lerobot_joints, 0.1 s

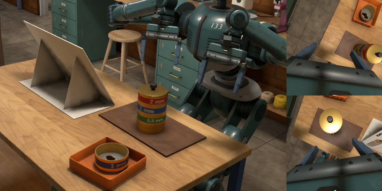R joints 97 10 -67 100 -97 99 50, 422 58 229, 30 22 -93, 61 -79 1, 110. L joints 97 69 -64 116 -93 107 59, 430 334 234, 37 9 -93, 26 -97 1, 110. Torso joints 284. Base. Camera 1451 1095 762, -62 -67 -42, -75 66 5
{"right_j1.pos": 97.0, "right_j2.pos": 10.1, "right_j3.pos": -67.2, "right_j4.pos": 99.8, "right_j5.pos": -97.1, "right_j6.pos": 99.2, "right_j7.pos": 50.2, "right_grip.pos": 100, "left_j1.pos": 96.6, "left_j2.pos": 68.9, "left_j3.pos": -64.0, "left_j4.pos": 116.1, "left_j5.pos": -93.4, "left_j6.pos": 106.8, "left_j7.pos": 59.1, "left_grip.pos": 100, "t1.pos": 284.2, "forward.pos": 0.0, "left.pos": 0.0, "turn_left.pos": 0.0}

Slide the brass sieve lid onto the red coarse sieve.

{"right_j1.pos": 97.2, "right_j2.pos": 11.0, "right_j3.pos": -66.7, "right_j4.pos": 101.4, "right_j5.pos": -96.1, "right_j6.pos": 99.9, "right_j7.pos": 51.0, "right_grip.pos": 100, "left_j1.pos": 96.6, "left_j2.pos": 68.9, "left_j3.pos": -64.0, "left_j4.pos": 116.2, "left_j5.pos": -93.4, "left_j6.pos": 106.7, "left_j7.pos": 59.1, "left_grip.pos": 100, "t1.pos": 284.2, "forward.pos": -0.1, "left.pos": 0.0, "turn_left.pos": 0.0}
